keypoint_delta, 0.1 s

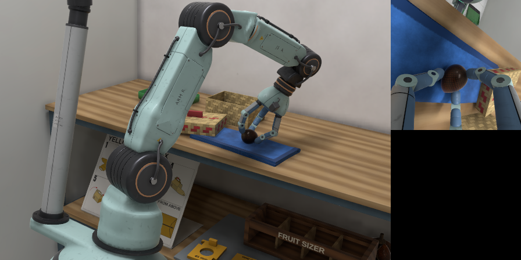R 179 496 1352, -51 86 -1, -66 -39 65, 43, tips 0 -31 146, 25 14 146, -25 14 145. Base. Camera 536, 1 34 94, 100 -4 0

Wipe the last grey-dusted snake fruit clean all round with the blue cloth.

R515508517472478480493491462t500512496i491491496m506492497 B500500500
